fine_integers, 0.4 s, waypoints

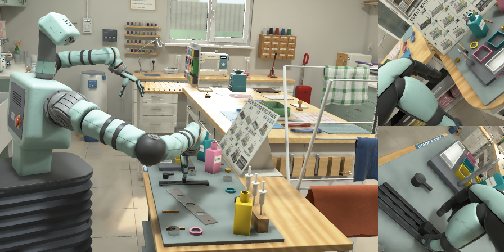R 483 -253 60, 0 0 -100, 39 92 0, 22, tips 13 15 104, 13 63 106, 5 37 62. L 500 262 274, 0 0 -100, -94 35 0, 81, tips 13 10 103, 18 -89 104, 3 -90 105. Base. Camera -365 -1583 631, 53 82 -24, 84 -53 5
48269,-25274,5987,-6322,-30744,34,2228,1266,1497,10425,1254,6320,10559,515,3652,6206,50015,26215,27431,-17967,25759,-74,8060,1270,1030,10332,1781,-8902,10426,345,-8951,10525,0,0,0

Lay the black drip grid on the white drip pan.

48307,-25099,5999,-6333,-30741,42,2258,1253,1529,10434,1245,6339,10560,513,3655,6219,50004,26195,27437,-17966,25756,-69,8060,1269,1029,10332,1784,-8902,10427,344,-8951,10525,0,0,1
